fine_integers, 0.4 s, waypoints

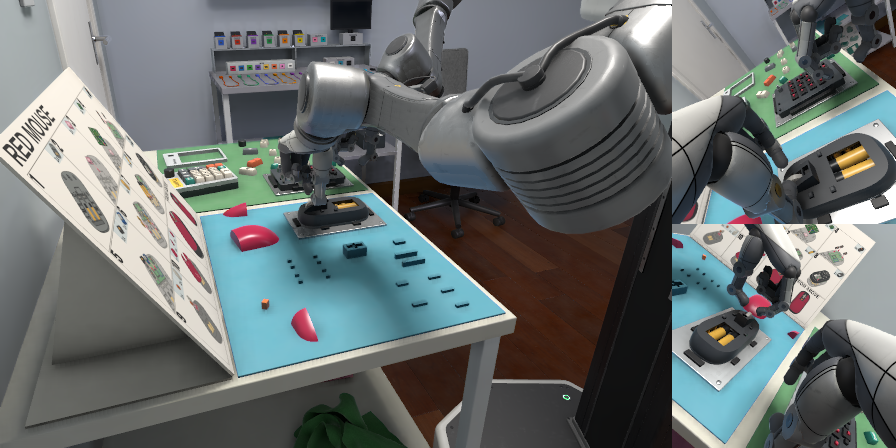R 475 -174 59, 11 13 -99, 85 50 16, 20, tips 16 26 122, 17 76 123, 7 47 80, -11 43 71. L 546 -26 52, 1 -12 -99, -47 88 -11, 7, tips 17 -33 122, 19 -66 124, 7 -47 75, -10 -44 66. Base. Camera 495 720 363, 1 -90 -44, -100 -1 0
47493,-17384,5851,15296,26951,2586,1976,1558,2551,12203,1724,7624,12348,691,4670,8043,-1070,4336,7144,54552,-2629,5196,7473,-30233,1833,655,1685,-3339,12212,1859,-6576,12373,714,-4652,7461,-1040,-4396,6634,0,0,0

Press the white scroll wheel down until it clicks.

47505,-17403,5839,15293,26947,2581,1997,1514,2537,12198,1722,7641,12354,611,4673,8064,-1070,4332,7080,54599,-2644,5409,7468,-30234,1820,409,1696,-3600,12202,1829,-6596,12376,712,-4665,7889,-1040,-4353,7081,-2,3,-2
